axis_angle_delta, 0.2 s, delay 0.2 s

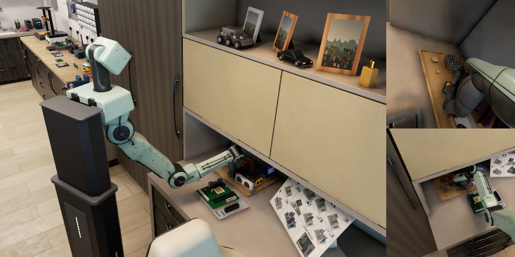R 704 -225 24, 4 2 -100, 92 39 4, 12, tips 22 34 129, 23 78 131, 8 53 77, -13 50 69. Base. Camera -702 -895 1148, 73 49 -47, 56 -83 1

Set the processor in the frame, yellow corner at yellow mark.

position: 0.0 0.0 0.9; gripper: 0.0; thumb: 0.0 0.3 -0.2; index: 0.0 -0.4 -0.1; middle: 0.0 0.1 -0.1; ring: 0.0 0.1 -0.2
base: 0.0 0.0 0.0
